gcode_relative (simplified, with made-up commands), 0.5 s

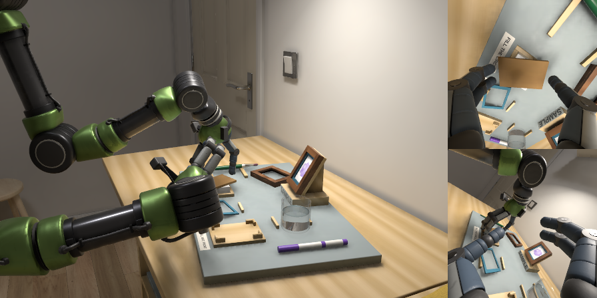R 486 15 1027, 35 91 21, 56 -38 74, 54, tips 0 -36 133, 12 35 135, -12 34 135. L 545 189 919, 0 0 -100, 87 49 0, 88, tips 0 53 145, 12 -52 146, -12 -52 146. Base. Camera 384 -812 1310, 17 94 -30, 98 -18 -2

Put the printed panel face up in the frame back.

T1 G91 G1 X0.0 Y0.0 Z0.0 A0.0 B0.0 C0.0 S53.4
T2 G91 G1 X-0.3 Y0.2 Z-11.9 A0.0 B0.0 C0.0 S87.2
